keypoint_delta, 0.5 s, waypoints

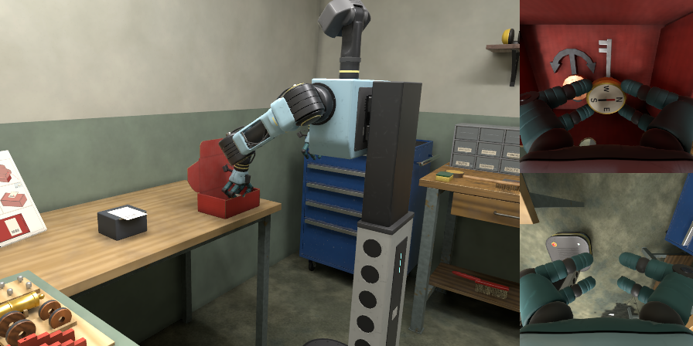R 254 344 1786, 0 100 0, 60 0 80, 28, tips 19 -22 109, 19 22 109, -19 22 109, -19 -22 109. L -86 472 1554, -14 99 10, 60 0 80, 31, tips 19 24 110, 19 -24 110, -19 -23 109, -19 23 109. Base. Camera 508, 1 22 97, 100 -2 0

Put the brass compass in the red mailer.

R500500500497500496502500503t500501500i500500500m500500500r500499499 L498531501497500485514501508t500496498i500508496m500507497r500493497 B500500500
